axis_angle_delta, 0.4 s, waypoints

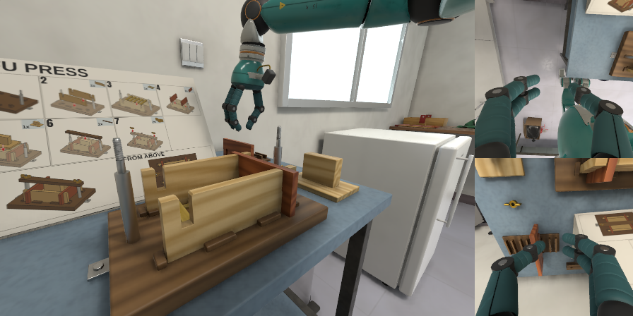R 562 -353 142, 16 3 -99, 1 100 4, 26, tips 0 -22 145, 12 21 146, -12 21 146. L 375 243 274, 0 0 -100, 0 -100 0, 44, tips 0 31 146, 12 -30 147, -12 -30 147. Base. Head -36 15. Camera 176 -55 179, 78 -57 -26, -59 -81 0

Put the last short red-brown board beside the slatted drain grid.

right position: 7.0 -4.5 -4.0; rotation: -0.43 -0.90 -0.08 6.4; gripper: 2.6; thumb: 0.0 0.0 0.0; index: 0.0 0.0 0.0; middle: 0.0 0.0 0.0
left position: 0.0 0.0 0.0; gripper: 4.4; thumb: 0.0 0.0 0.0; index: 0.0 0.0 0.0; middle: 0.0 0.0 0.0
base: 0.0 0.0 0.0
